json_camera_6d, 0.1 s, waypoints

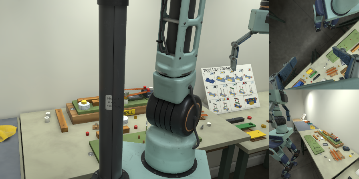R 379 -55 817, -4 94 35, -99 -9 11, 138. Base. Camera 627, 4 -94 -35
{"arm": {"position": [0.379, -0.055, 0.817], "rotation": [-0.136, 0.340, -0.930, -0.990, -0.087, 0.112], "gripper": 0.138}, "base": [0.000, 0.000, 0.000]}

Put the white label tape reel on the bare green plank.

{"arm": {"position": [0.376, -0.054, 0.821], "rotation": [-0.135, 0.341, -0.930, -0.990, -0.087, 0.112], "gripper": 0.098}, "base": [0.000, 0.000, 0.000]}
